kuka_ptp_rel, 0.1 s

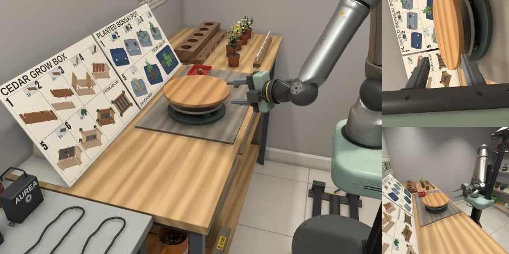R joints -46 10 1 137 -98 64 55, 463 167 137, 89 -34 -30, -29 10 -95, 50. Torso joints 418. Base. Camera 257 1136 636, 28 -80 -53, -95 -33 -2

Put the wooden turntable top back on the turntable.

PTP_REL {A1 0.83, A2 -3.08, A3 0.10, A4 -4.05, A5 11.11, A6 -3.27, A7 -12.23}
